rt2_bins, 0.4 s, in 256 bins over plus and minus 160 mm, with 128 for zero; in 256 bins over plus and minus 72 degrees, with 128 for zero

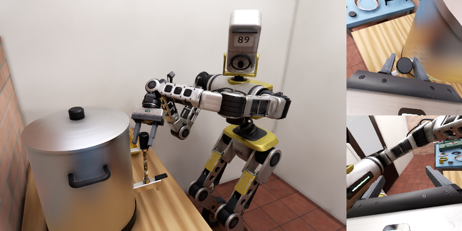R 287 0 347, -28 96 -7, 96 28 -6, 110. L 598 81 277, 54 46 -70, 65 -76 0, 46. Base. Camera 933 767 702, -51 -76 -40, -83 56 0

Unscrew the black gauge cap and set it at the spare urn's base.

0 128 128 128 128 128 128 0 129 120 128 128 129 45 148 128 128 128
